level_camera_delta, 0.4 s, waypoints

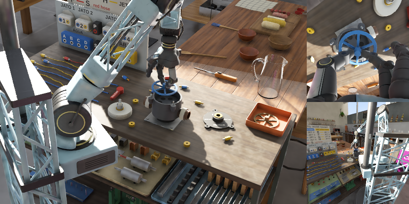R 89 1003 1647, -2 100 4, -52 -4 86, 16, tips 0 -22 175, 30 94 176, 0 18 177, -30 99 175. Base. Camera 2010, 2 56 83, 100 -4 0

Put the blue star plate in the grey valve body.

R511507492499500499485t500512495i500500500m500481493r500500500 B500500500
